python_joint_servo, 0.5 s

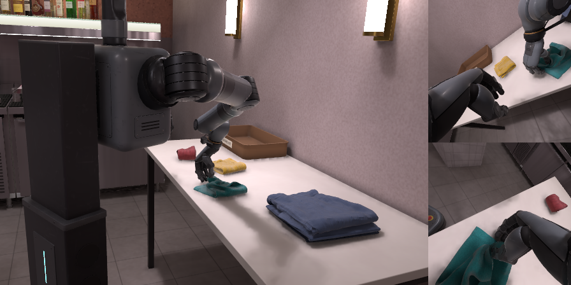R joints 81 11 -100 64 100 -45 -21, 551 105 841, -3 -32 -95, 8 94 -32, 26, tips 17 25 124, 25 68 125, 6 68 125, -14 68 121. L joints -7 62 -5 131 47 -65 24, 492 309 991, 0 0 -100, -97 25 0, 26, tips 17 -26 124, 25 -68 125, 6 -68 125, -14 -68 121. Torso joints 729. Base. Camera -557 -853 1367, 74 62 -25, 65 -76 4
right.servo_j([1.421, 0.197, -1.749, 1.108, 1.751, -0.780, -0.372])
right.gripper.move(0.026)
right.move_thumb(0.017, 0.025, 0.124)
right.move_index(0.025, 0.068, 0.125)
right.move_middle(0.006, 0.068, 0.125)
right.move_ring(-0.014, 0.068, 0.121)
left.servo_j([-0.118, 1.088, -0.092, 2.278, 0.821, -1.128, 0.413])
left.gripper.move(0.026)
left.move_thumb(0.017, -0.026, 0.124)
left.move_index(0.025, -0.068, 0.125)
left.move_middle(0.006, -0.068, 0.125)
left.move_ring(-0.014, -0.068, 0.121)
torso.move(0.729)
base.move(0.000, 0.000, 0.000)

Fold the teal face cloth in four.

right.servo_j([1.410, 0.342, -1.697, 1.285, 1.756, -0.655, -0.387])
left.gripper.move(0.025)
